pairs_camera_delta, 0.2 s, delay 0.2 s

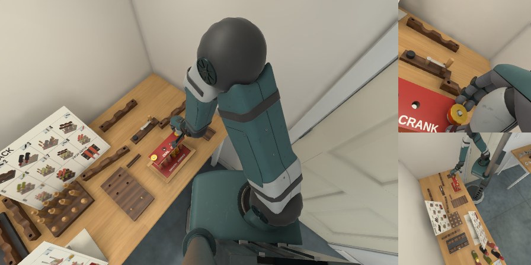R -97 2 818, -7 48 87, -53 -76 37, 32, tips 15 23 125, 24 70 126, 6 71 126. Base. Head 4 64. Camera 929, 0 -44 -90

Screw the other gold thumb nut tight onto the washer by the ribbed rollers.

position x=-2 y=+2 z=-1 rotation rx=+5.4 ry=+0.6 rz=-15.2 grip=-1 thumb thumb_x=-1 thumb_y=+0 thumb_z=+0 index index_x=+0 index_y=+0 index_z=+0 middle middle_x=+0 middle_y=-2 middle_z=-1 | base forward=+0 left=+0 turn_left=+0.0
